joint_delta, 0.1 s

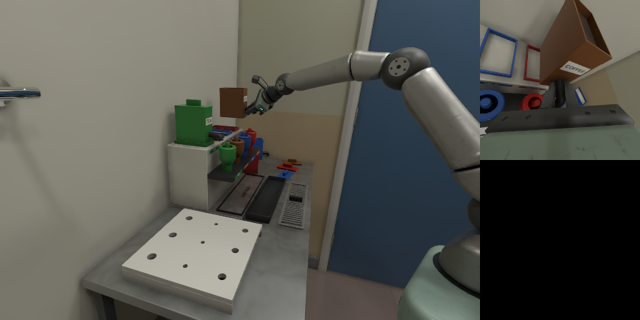R joints 4 35 7 68 -11 18 -40, 843 0 330, 86 0 -50, 38 -66 65, 18. Torso joints 407. Base. Camera 80 697 437, 72 -62 -31, -64 -77 3

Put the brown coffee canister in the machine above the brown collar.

R364459362582463446617490
